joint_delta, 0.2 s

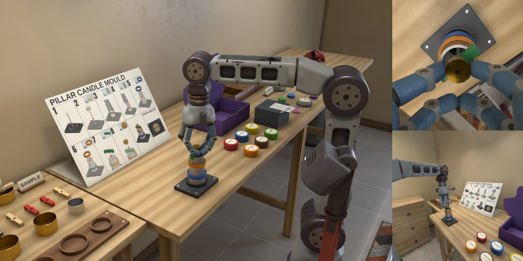R joints -21 -5 96 0 89 150, 640 139 141, 0 0 -100, -62 -79 0, 21, tips 18 -17 147, 18 19 147, -18 8 144, -18 -7 143. Torso joints 34. Base. Camera 55 976 695, 52 -74 -43, -82 -58 0

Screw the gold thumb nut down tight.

R499509491504501681485t501508497i499487495m500500500r500501500 B500500500
